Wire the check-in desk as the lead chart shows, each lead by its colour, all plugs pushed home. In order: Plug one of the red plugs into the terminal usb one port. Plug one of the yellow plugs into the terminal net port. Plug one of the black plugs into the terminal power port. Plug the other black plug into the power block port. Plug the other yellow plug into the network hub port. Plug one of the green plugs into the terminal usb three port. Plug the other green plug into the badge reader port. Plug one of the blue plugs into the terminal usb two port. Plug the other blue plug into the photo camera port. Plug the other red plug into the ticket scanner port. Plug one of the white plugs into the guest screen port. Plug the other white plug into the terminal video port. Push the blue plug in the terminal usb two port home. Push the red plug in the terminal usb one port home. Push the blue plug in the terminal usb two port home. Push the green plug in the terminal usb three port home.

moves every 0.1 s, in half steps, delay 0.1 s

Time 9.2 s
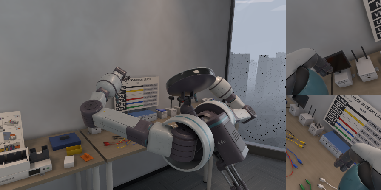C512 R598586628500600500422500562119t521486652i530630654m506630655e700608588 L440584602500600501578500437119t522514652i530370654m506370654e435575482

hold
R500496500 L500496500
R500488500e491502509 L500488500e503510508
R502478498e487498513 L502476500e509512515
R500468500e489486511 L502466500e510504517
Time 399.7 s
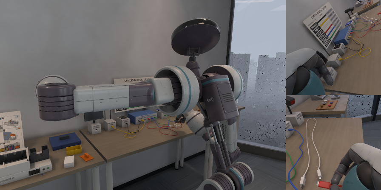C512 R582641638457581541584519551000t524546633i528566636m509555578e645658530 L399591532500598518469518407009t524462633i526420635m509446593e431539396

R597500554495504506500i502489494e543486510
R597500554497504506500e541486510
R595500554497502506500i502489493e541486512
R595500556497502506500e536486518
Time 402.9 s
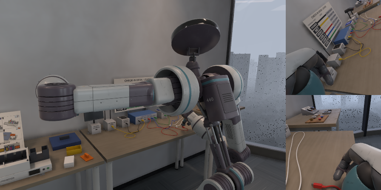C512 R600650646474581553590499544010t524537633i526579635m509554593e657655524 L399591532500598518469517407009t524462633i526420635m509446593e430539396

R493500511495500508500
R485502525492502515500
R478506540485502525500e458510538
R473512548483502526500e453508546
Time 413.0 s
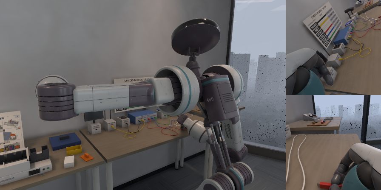C512 R600661656485580559590487541000t525546633i527566636m509555580e655655528 L399591532500598518469517407009t524462633i526420635m509446593e430539396

R504504504483500528500t501508496i502492495
R504502504481500528500t501507497
R506504505486500523500
R508504505i501493496
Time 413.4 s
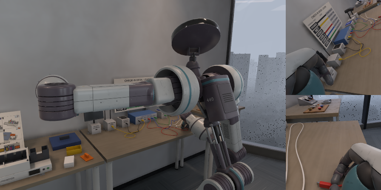C512 R600662656469582549590509542000t525546633i528566636m509555579e652656528 L399591532500598518469517407009t524462633i526420635m509446593e430539396

R508504505t500506497
R508506505503502494500t500507497
R508506505505502490500
R508506505505500488500
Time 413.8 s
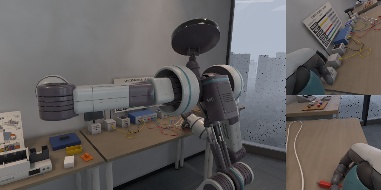C512 R601662657469581549591509541000t524545634i528565636m509555579e652656528 L399591532500598518469517407009t524462633i526420635m509446593e430539396

R506504505505500490500
hold
hold
hold
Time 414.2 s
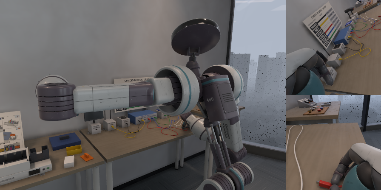C512 R602662658473581551591504541000t524545633i528565636m509555579e653656528 L399591532500598518469517407009t524462633i526420635m509446593e430539396

R500502500t501510495i501491495m500500501
R502502500t502513493i502488493
Rt502514493
Rm500500499
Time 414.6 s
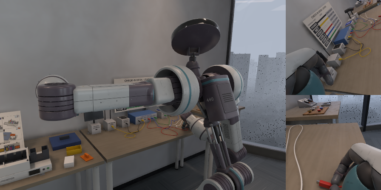C512 R602662658473581551591504541000t524545633i528565636m509555579e653656528 L399591532500598518469517407009t524462633i526420635m509446593e430539396

hold
R500500502
R500496502
R500490500t501512494i502489494
R500482500t501508496i501493496m500501500
R500476500t501506497i501494497
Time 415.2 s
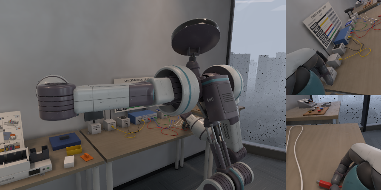C512 R602661658473581551591504541000t524546634i528565636m509555578e652656528 L399591532500598518469517407009t524462633i526420635m509446593e430539396

R500470500i501494496
R500466500e502498516
R500472500
R500480500
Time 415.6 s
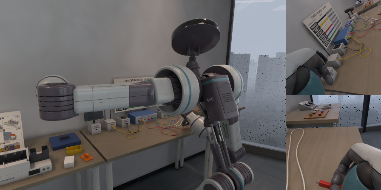C512 R602655658473581552591504542000t524546634i528565636m509556578e652656531 L399591532500598518469517407009t524462633i526420635m509446593e430539396

R500490500
R500496500
hold
hold
R506500503
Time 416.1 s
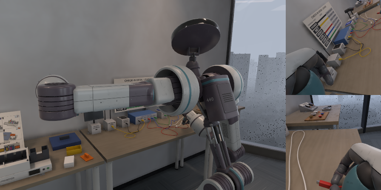C512 R602652658473581552591504541000t524546634i528565636m509556578e652656532 L399591532500598518469517407009t524462633i526420635m509446593e430539396

R512498505
R519496510498500500500
R527496515496500502500
R536494522493500505500e516492518
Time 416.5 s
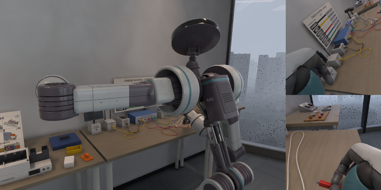C512 R605651660473582551591504541000t524546634i528565636m509556578e653655533 L399591532500598518469517407009t524462633i526420635m509446593e430539396

R546492527489500509500e518492526
R551490529483502512500t501507496e510492537
R553490531479502514500e503490547
R551488533476502516500t501508496i502493496e501488554
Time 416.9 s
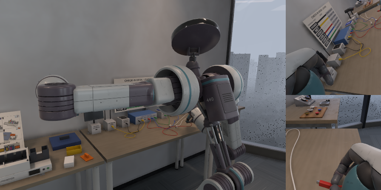C512 R615650665467584543591515540000t524546634i528565636m509556578e655653541 L399591532500598518469517407009t524462633i526420635m509446593e431539396

R549492533474502518500t501509496i502492495e498488560
R547494533472502517500t501510495i502491494e496486562
R545494533472502517500t501511494i501489493e495482566
R543494532472502517500t502513493i502488492e495480568
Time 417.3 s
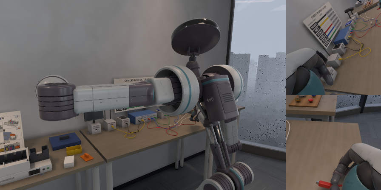C512 R625648672456586526588534534000t524546634i528565636m509556578e654650554 L399591532500598518469517407009t524462633i526420635m509446593e431539396

R541496532472502519500e495478568
R539496534474502519500e499472568
R539498536472502517500e523462567
R538500538472502517500e574442564
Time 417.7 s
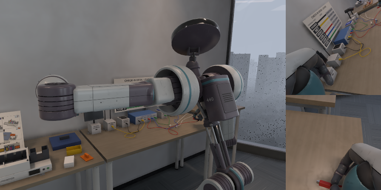C512 R633648678444582509582553524000t524546634i528565636m509556578e655644568 L399591532500598518469517407009t524462633i526420635m509446593e430539396

R540500538474502518500e597428558
R540502538474502518500e581426556
R538504542474502519500e558430558
R535506548474504518500e546428561
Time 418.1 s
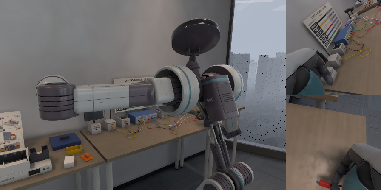C512 R641648686434575494574567510000t524546634i528565636m509556578e672629582 L399590532500598518469517407009t524462633i526420635m509446593e431539396

R533508552476504516500e540426562
R531510553480502514500e534422560
R531516553485502513500e524424557
R527516551489502509500e513432552
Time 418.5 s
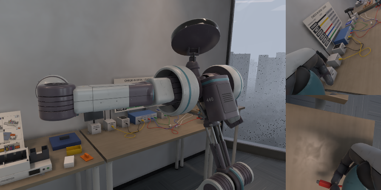C512 R646649695426565483566575497000t524546634i528565636m509556578e678616592 L399591532500598518469517407009t524462633i526420635m509446593e430539396

R522518544494502503500e504446545
R513520535e501462530
R505520527e496478520
R500520516
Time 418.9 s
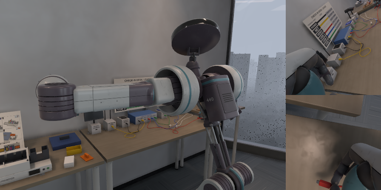C512 R651652705423560479563578492000t524546634i528565636m509556578e679604603 L399591532500598518469517407009t524462633i526420635m509446593e430539396

R497512508
R498506502t502511494i502489493
Rt502508496i502493496
Rt501506497i501494497
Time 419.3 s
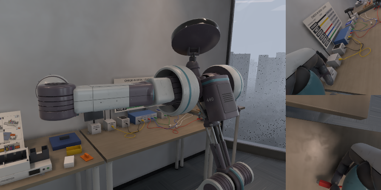C512 R651655707423561480563577492000t524546634i528565636m509556578e677603604 L399591532500598518469517407009t524462633i526420635m509446593e430539396

hold
Rt501506497i501494496
hold
Rt501505497i501496497
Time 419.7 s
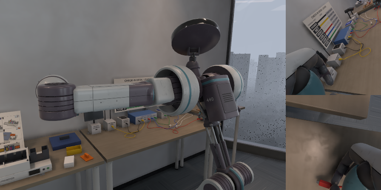C512 R651655707423561480563577492000t524546634i528565636m509556578e677603604 L399591532500598518469517407009t524462633i526420635m509446593e430539396

Rt500502499i500498499
Rt500499500i499500500
R502502502506500497500i500501500
R504506502513500491500t500498500
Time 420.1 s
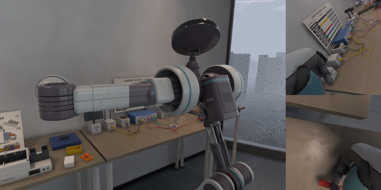C512 R651655707423561481563577493000t524546634i528565636m509556578e678603603 L399591532500598518469517407009t524462633i526420635m509446593e430539396

R506506501517500488500t500498500i500503500m500499502
R508502503522500484500t500495500i499508500m500499507
R510502503526498481500t500492500i498512500
R510504503528498479500t500491500i498514499m500500507
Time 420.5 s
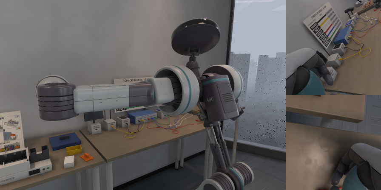C512 R652657708431571490571570504000t524542634i527570635m509555583e684606596 L399591532500598518469517407009t524462633i526420635m509446593e430539396

R510506503530500479500t500495500i498512500m499500507
R508504503530500479500t501499500i499510500m499499506
R506498501530500479500t501502500i499508501m500499505
R504490500530500479500i499505501m500500502
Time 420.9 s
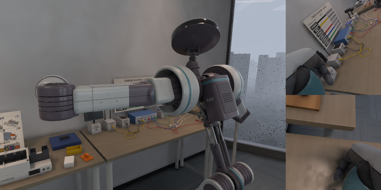C512 R655657709444582507582554519012t524536634i526582634m508554591e692608587 L399591532501598518469518407009t524462633i526420635m509446593e430539396

R498480498530498479500t500501500i500498501m500500501
R495474491530498479500i501495501
R486478475530500479500i501495500
R480486458530500479500
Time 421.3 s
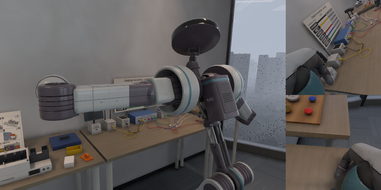C512 R655653709456587523588537529011t524537634i526583636m508554592e697609581 L399591532500598518469517407009t524462633i526420635m509446593e431539396

R477494451530498479500i500498500
R478494456530498479500e523512448
R482496464526500481500e516510459
R487498473524500482500e509510469
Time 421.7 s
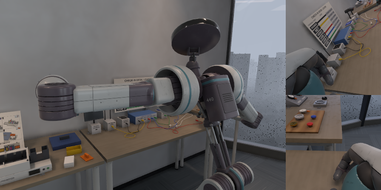C512 R650650700471585545592512537009t524537634i526579636m508554592e703612568 L399591532500598518469517407009t524462633i526420635m509446593e430539396

R492502483517500488500
R495502489511500491500
R498500496506500497500
R498502498
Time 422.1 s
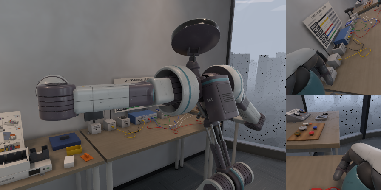C512 R649650697478581554593500538009t524537634i526579636m508554592e704613564 L399591532500598518469517407009t524462633i526420635m509446593e430539396

hold
hold
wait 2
R498500498 B500499500
R496500498 B500497500
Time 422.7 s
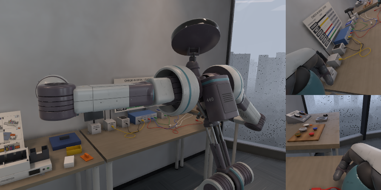C512 R649650697477581555593500538009t524537634i526579636m508554592e704614564 L399591532500598518469517407009t524462633i526420635m509446593e430539396

R494500497 B500496500
R494502497 B500496500
R492502495 B500495500
R489500493 B500494500
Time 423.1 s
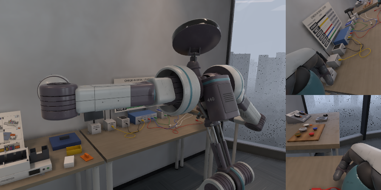C512 R649650697477581555593500538009t524537634i526579636m508554592e705614565 L401591533500598518469517407009t524462633i526420635m509446593e432539397

R487498491 B500493500
R487500491 B500492500
R487502491 B500491500
R485502490e498500504 B500490500
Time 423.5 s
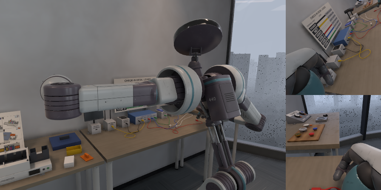C512 R649650697478581555593500538009t524537634i526579636m508554592e706615566 L403591535500598518469517407009t524462633i526420635m509446593e434539398

R483500490 B500489500
R481498490 B500489501
R479502488 B500488501
R477502486 B500487500
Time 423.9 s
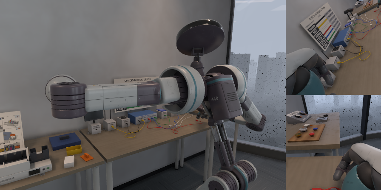C512 R648650697477581555593500538009t524537634i526579636m508554592e710617570 L407591537500598518469517406009t524462633i526420635m509446593e439539401

R478502484 B499486500
R477500486e494504501 B499486500
R477498486e494502503 B500486500
R475498485e494506503 B500485500
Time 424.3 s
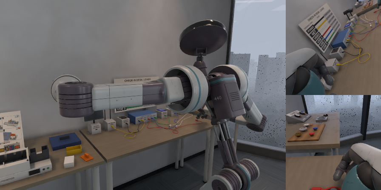C512 R649650697477580555593500538009t524537634i526579636m508554592e713618573 L413590541500598518469517407009t524462633i526420635m509446593e444539404

R474502483 B500484500
R474502483 B500484500
R474500483 B500484500
R472500483 B500484500
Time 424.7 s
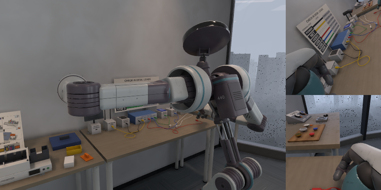C512 R649650697478581555593500538009t524537634i526579636m508554592e716620576 L417591544500598518469517407009t524462633i526420635m509446593e449539407

R472500483e489506505 B500483500
R472500481 B500483501
R472500483 B500483501
R472502481 B500483500
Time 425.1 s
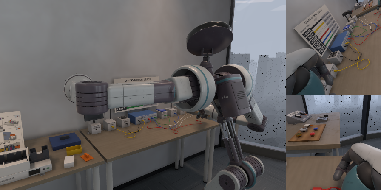C512 R648650697477580555593500538009t524537634i526579636m508554592e719622580 L423591548500598518469517406009t524462633i526420635m509446593e455539411

R472500481 B499482500
R472500483 B499482500
R472500483e487508507 B500483500
R472500481 B500483500
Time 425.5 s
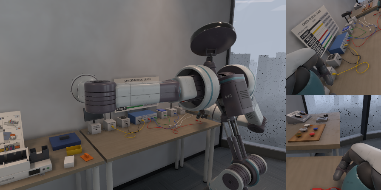C512 R649650697477580555593500538009t524537634i526579636m508554592e723626586 L431591552500598518469517406009t524462633i526420635m509446593e463539416

R472500483 B500483500
R472500483 B500483500
R472500483 B500484500
R474500481e485508505 B500484501
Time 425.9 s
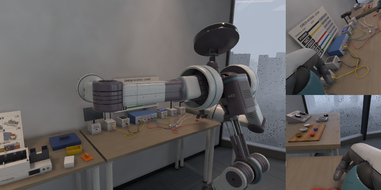C512 R649650697477581555593500538009t524537634i526579636m508554592e726629590 L437591557500598518469517406009t524462633i526420635m509446593e469539420

R474500483 B500484501
R475500485 B500485500
R475502485 B500486500
R475500485 B500486500
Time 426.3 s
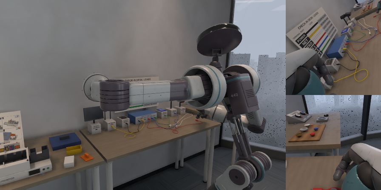C512 R649650697477581555593500538009t524537634i526579636m508554592e727630593 L442591560500598518469517406009t524462633i526420635m509446593e473539423

R477500486 B500486500
R479500486e489504505 B500487500
R481500486 B499488500
R481500488 B499489500
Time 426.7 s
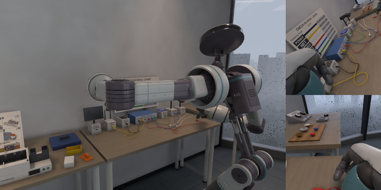C512 R649650698477580555593500538009t524537634i526579636m508554592e729632597 L446591563500598518469517406009t524462633i526420635m509446593e478539426

R481500488 B500489500
R483498490 B500490500
R485500490 B500491500
R487502491 B500492500
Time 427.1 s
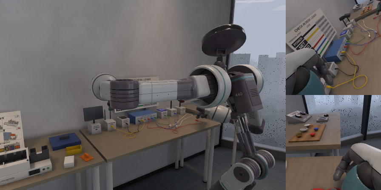C512 R649650698477581555593500538009t524537634i526579636m508554592e730634600 L450591565500598518469517406009t524462633i526420635m509446593e482539429

R489500493 B500493500
R489500493 B500494500
R490500495 B500495500
R492500495 B500495501
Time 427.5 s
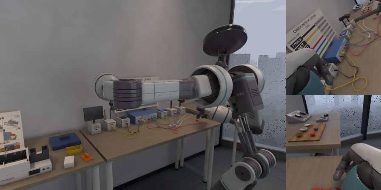C512 R649650697477581555593500538009t524537634i526579636m508554592e731636602 L453591567500598518469517406009t524462633i526420635m509446593e485539431

R494500497 B500496500
R496500498
B500499500
hold
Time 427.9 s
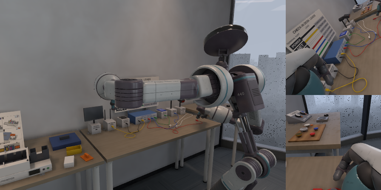C512 R649650698477581555593501538009t524537634i526579636m508554592e731636602 L454591568500598518469517406009t524462633i526420635m509446593e486539431

hold
R500500500
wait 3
Rt500498502i499502503
Rt500490511i497513513
Rt500471519i495532518
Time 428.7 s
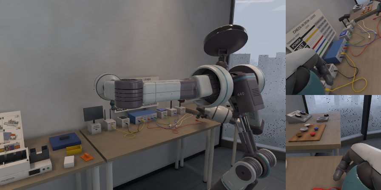C512 R649650698477581555592500538011t524536635i526581638m508554592e731636602 L454591567500598518469517406009t524462633i526420635m509446593e486539431

Rt499460517i496543513
Rt500465508i499535503
Rt498477500
Rt498489498
